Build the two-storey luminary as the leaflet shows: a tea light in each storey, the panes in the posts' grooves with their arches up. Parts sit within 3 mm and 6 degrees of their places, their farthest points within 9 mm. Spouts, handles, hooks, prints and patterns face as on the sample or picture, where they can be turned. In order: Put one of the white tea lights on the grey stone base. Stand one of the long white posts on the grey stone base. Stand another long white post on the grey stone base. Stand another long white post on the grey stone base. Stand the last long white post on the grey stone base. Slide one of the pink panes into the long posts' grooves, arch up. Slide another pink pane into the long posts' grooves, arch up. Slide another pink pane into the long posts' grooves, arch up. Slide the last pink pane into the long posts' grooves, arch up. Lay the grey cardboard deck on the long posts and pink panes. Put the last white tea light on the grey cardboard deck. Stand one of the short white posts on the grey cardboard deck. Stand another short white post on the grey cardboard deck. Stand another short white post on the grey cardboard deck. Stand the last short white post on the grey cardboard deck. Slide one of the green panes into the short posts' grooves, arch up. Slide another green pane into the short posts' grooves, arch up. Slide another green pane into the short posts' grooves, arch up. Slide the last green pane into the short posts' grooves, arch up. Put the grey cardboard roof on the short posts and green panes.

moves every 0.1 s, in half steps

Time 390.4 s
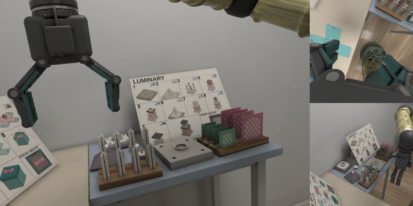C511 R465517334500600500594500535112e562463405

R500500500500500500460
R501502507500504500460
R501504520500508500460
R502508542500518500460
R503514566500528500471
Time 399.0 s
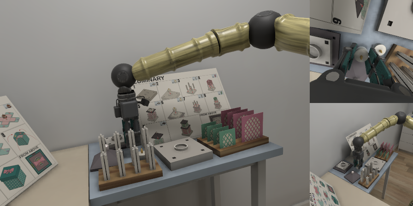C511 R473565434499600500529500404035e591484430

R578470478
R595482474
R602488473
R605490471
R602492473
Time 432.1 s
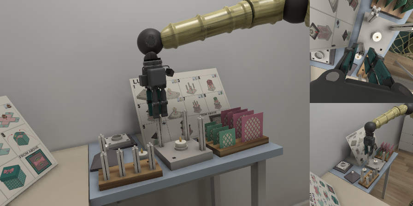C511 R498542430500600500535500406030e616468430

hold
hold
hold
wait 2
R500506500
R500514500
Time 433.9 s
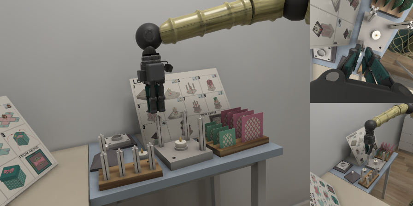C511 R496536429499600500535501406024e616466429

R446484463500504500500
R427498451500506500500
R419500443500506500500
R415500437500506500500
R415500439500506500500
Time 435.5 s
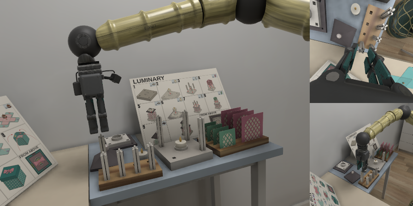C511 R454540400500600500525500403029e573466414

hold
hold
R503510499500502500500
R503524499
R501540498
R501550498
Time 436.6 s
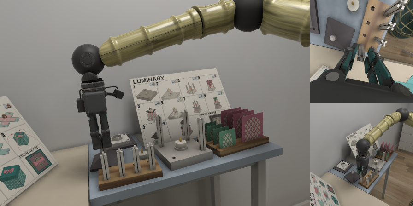C511 R455552400500600500525500403029e571471416

R500500500500500500477
R500500500
hold
hold
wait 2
R500492500
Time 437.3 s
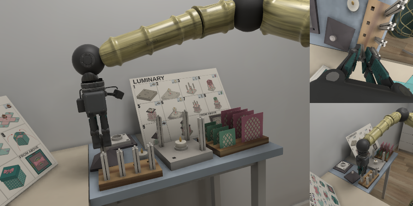C511 R455552400500600500525500403015e572471416

R500484500
R500476500
R502472501
R510468502
R522470505
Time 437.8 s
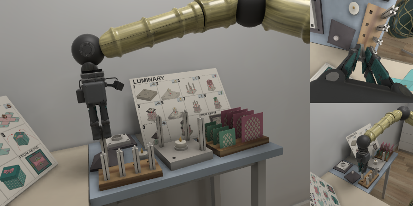C511 R456544400499600500525500403015e573468416

R547480506500496500500
R571490507
R586492511500496500500
R597494511501494498500
R601494511499494497500
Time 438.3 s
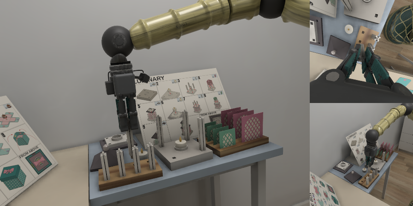C511 R478542402499600501529501404015e592463422

R599494512499494497500
R599494512499494497500
R597494512498494499500
R582498510498494499500
R564506507
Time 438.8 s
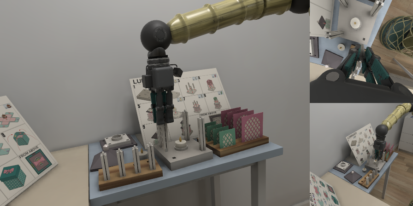C511 R503541406498600500534501406015e618461427

R537514504
R514518502
R504514500
hold
hold
hold
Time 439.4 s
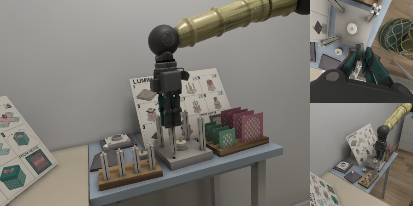C511 R507544406499600500534500406015e622462428

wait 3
R498508499
R498514499
R500518500
R500516500
R500512500
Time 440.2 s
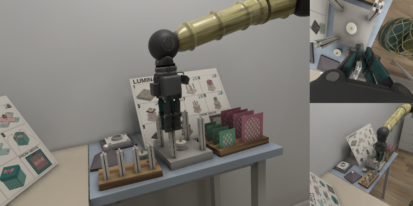C511 R507547406499600500534500406015e622464429

R500508500
R500506500
R500506500
hold
hold
R500512500
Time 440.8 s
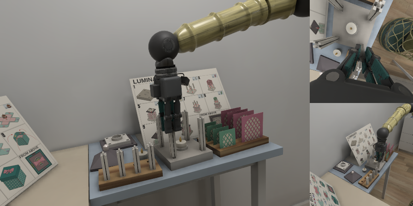C511 R507548406499600500534500406015e621464429

R500520500
R500520500
R500518500
R500516500
R500512500
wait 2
R500506500
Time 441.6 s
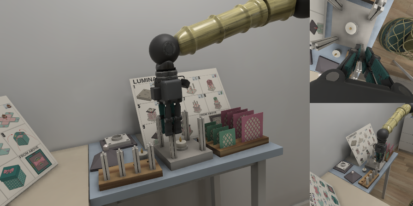C511 R507550406499600500534501406015e621465429

R500502500501500498515
R500500500
hold
hold
hold
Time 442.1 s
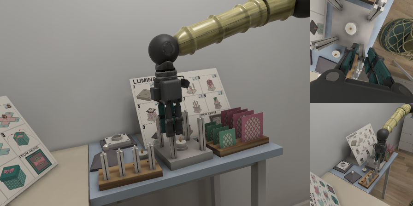C511 R507550406500600501534501406030e621464429

hold
R498486499
R500472500499498502500
R501464498
R501464498
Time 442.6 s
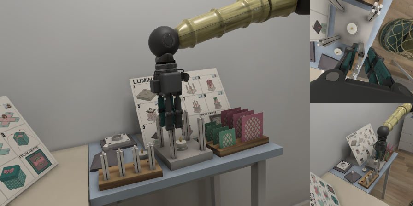C511 R507544406499600500535501406030e622462428

R498476499
R498490499
hold
R500500500501500498479
hold
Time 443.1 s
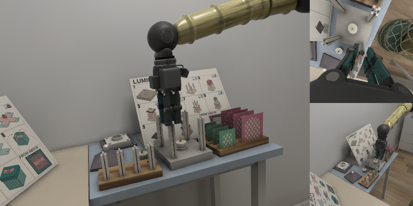C511 R507542406500600501535501406014e622461427

hold
hold
hold
hold
R500506500
R500514500
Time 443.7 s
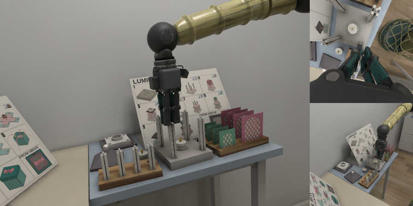C511 R507543406500600501535501406009e622461427

R500520500
R499522497
R499524497
R500524500
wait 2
R500512500
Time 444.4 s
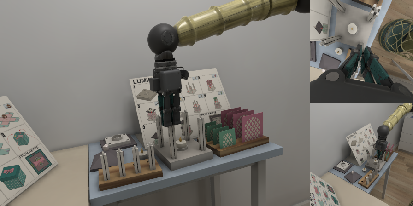C511 R507543406500600501535501406008e622461427

R500498500
R502476501
R509454504499500502511
R533462509
R557486519
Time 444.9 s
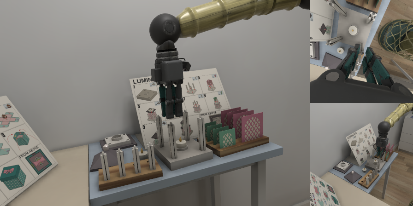C511 R510536407499600501535501406019e627459426

R579500528
R593504532
R599504532e601520500
R599506532e603524497
R599508534e601522491
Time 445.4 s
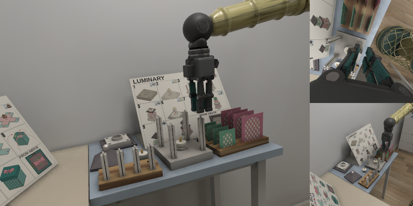C511 R535537415499600501535501406019e654463427

R599506534e600522487
R599504532e600526483
R599506532
R599506532
R597506533
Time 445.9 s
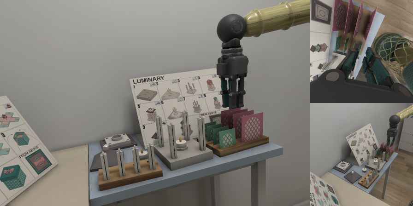C511 R563539424499600500535501406019e683470421

R583508530501498498500
R567512521
R540518512
R515520506
R503514503
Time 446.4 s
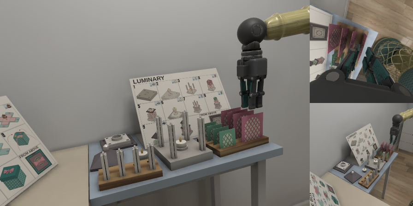C511 R578543429499600501536501407019e697476416

hold
R499500497
hold
hold
hold
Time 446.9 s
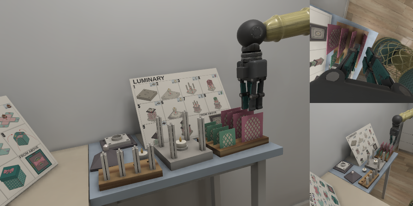C511 R578544429499600501536501407019e697477416

hold
R500508500
R498520499e497514507
R498532499500502500500
R498540499
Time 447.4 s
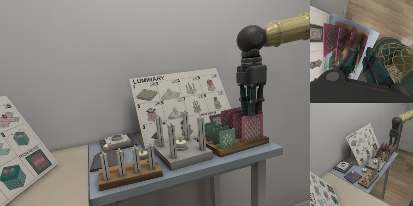C511 R578549430499600501535501406019e697479417

R499534497
R498522499
R500512500
hold
hold
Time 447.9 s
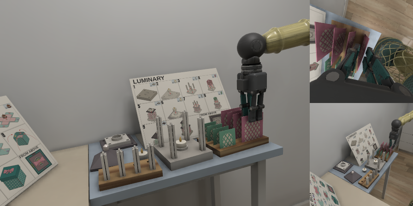C511 R578554429499600501535501406019e697481418

R498500499500500500480
hold
hold
hold
hold
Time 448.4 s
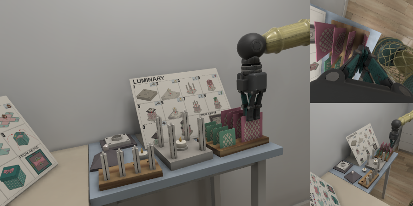C511 R578554429499600501535501406001e697481418

hold
hold
R501490498
R501480498
R499474497
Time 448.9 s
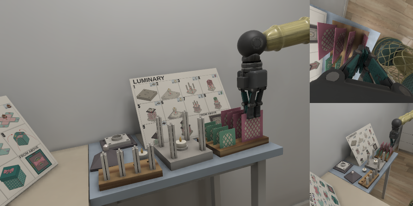C511 R578551429499600501535501406001e697480418

R497470497
R498456499
R498438499499500497500
R498416499e498472488
R496400498
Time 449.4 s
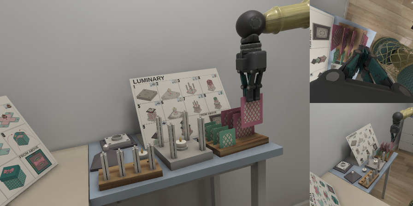C511 R578534429500600500535500406001e697474415

R483400495
R460412488
R431440478
R408466471
R397484466e405464526
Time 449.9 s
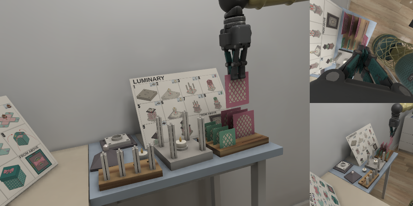C511 R561516424501600500535500406001e683461416

R394492468
R394494468
R395494466
R395494466501502503500
R399494467
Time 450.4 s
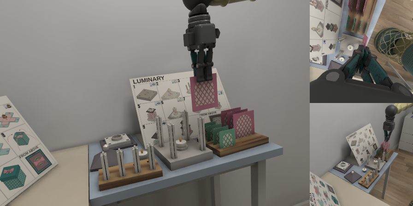C511 R533514414501600500534500406001e654452420

R411498470
R427504477
R456512486
R481520494
R496514500
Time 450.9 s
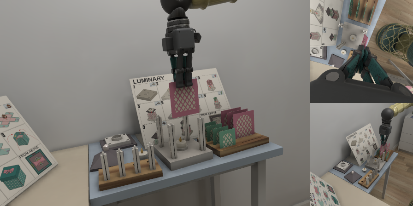C511 R519517410500600500534500406001e638449421

R500506500499500502500
hold
hold
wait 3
R500506500
R499512502
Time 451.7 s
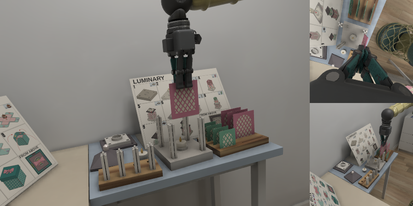C511 R519518410500600500534500406001e638450421

R500514500
R500514500
R500516500
R498516499
R498512499
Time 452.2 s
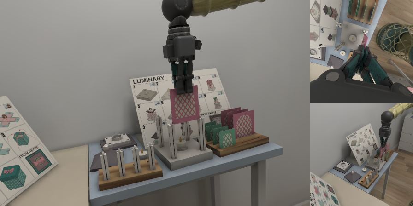C511 R519522410500600500534500406001e638452422

R501508498
R501504498
R500502500
hold
hold
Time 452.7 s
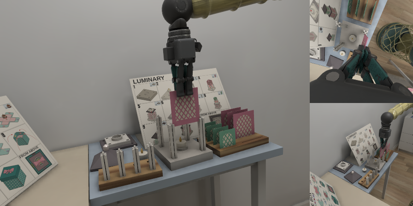C511 R519523410500600500534500406001e637452422

R500510500
R500524500
R500544500e497522514
R500558500
R498566499
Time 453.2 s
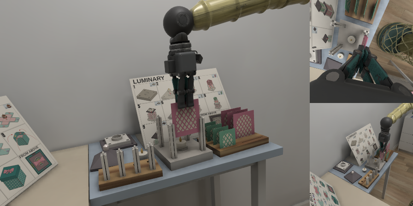C511 R519534410500600500534500406001e637456425

R499564497
R500558500
R500550500
R500536500
R501522498
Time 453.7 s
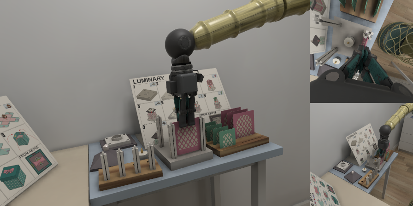C511 R519548410500600500534500406001e634462428

R501512498
R500504500
hold
hold
hold
R500500500
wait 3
R500500500500500500510
hold
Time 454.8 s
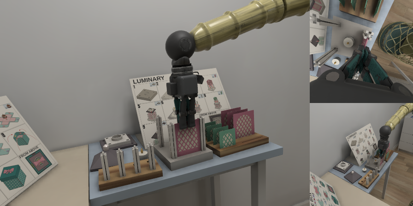C511 R519548410499600500534500406003e634462428

hold
hold
hold
hold
R498488499
R500474500
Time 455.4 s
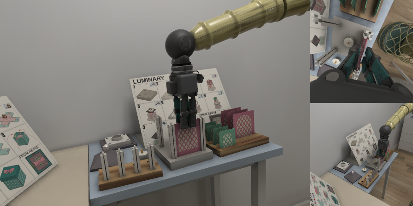C511 R519547410499600500534500406016e634462428

R503454503
R510442508500500500504
R529456525
R550482542
R567498558
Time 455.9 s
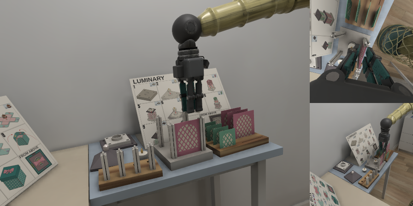C511 R527537418499600500534500406020e643459426

R576504568
R579506571
R582506570501498498500
R582508570
R580508569
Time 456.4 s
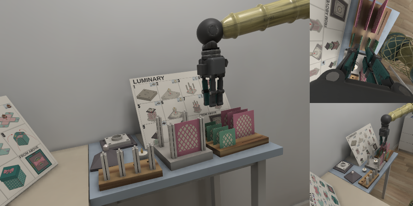C511 R549539437499600500535500406020e666466425

R577506570e570532492
R578506569
R568510560
R556512549
R532516528
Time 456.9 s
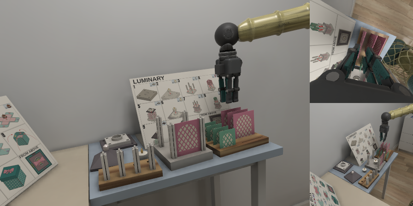C511 R568541453499600500535500406020e682473422

R513520512
R503514503
R500504500
hold
hold
hold
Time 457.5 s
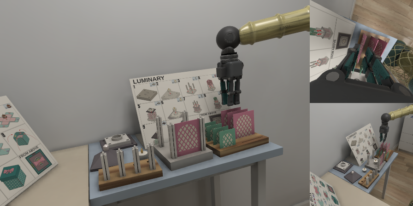C511 R569544454500600500535500406020e684475422

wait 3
R500508500
R499520502
R499532502
R499540502
R500534500
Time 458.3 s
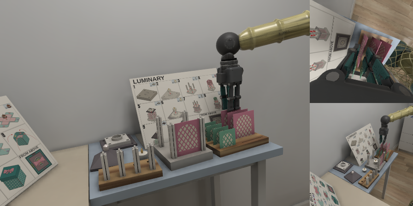C511 R569550455500600500535500406020e683477424

R500522500
R500510500
R499504497
hold
hold
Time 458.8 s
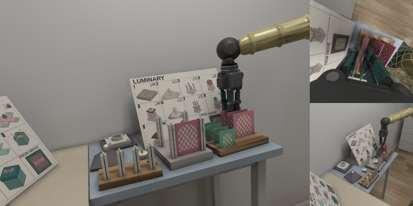C511 R569554455500600500535500406020e683478424

R500498500502500501480
hold
hold
hold
hold
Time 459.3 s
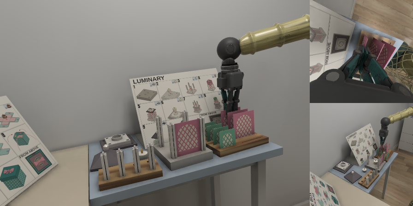C511 R569554455499600501535501406001e684478424

hold
R499490497
R499482497
R502476496
R502470496
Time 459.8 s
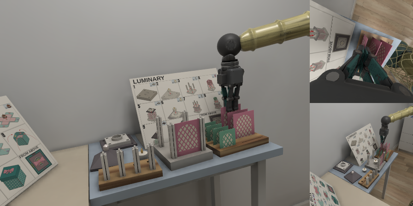C511 R569549454499600501535501406001e684477423

R499458497498500499500
R498440499e500484494
R498416499
R498400499
R483398493
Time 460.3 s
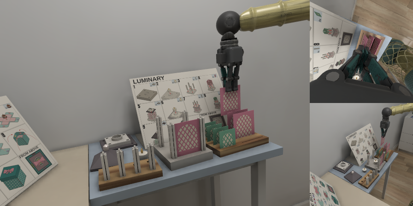C511 R569528454499600500535501406001e684470420

R462410487
R433438479
R410464472
R397482466
R393490465e409480517
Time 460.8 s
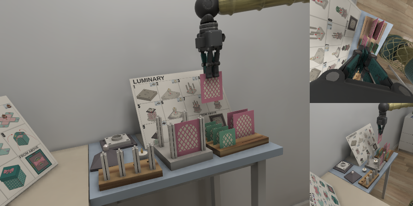C511 R547516447500600500535500406001e666459421

R396494464
R397494467
R395492466
R398492465
R409496469
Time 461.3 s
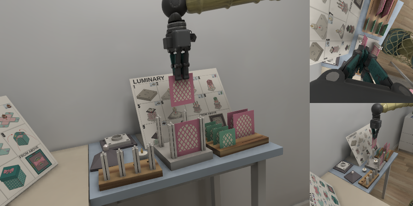C511 R519514437500600500535500406001e640454423

R427502477
R456512486
R481520492
R496514498
R500506500500502500500
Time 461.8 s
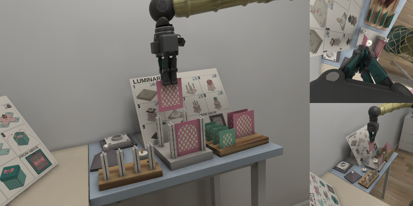C511 R510517435500600500535500406001e629454424

hold
hold
hold
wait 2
R498506499
R500512500
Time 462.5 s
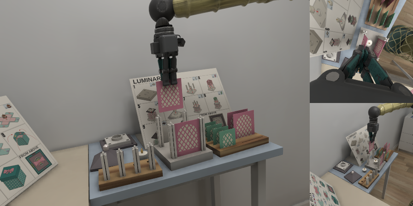C511 R510517435500600500534500406001e629454424

R500514500
R500514500
R498514499
R498514499
R500512500
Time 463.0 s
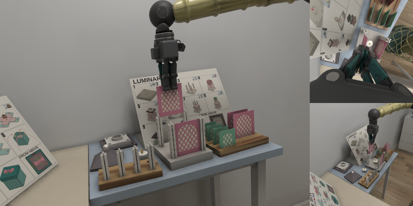C511 R510521435500600500534500406001e629456425

R500508500
hold
hold
hold
R500512500
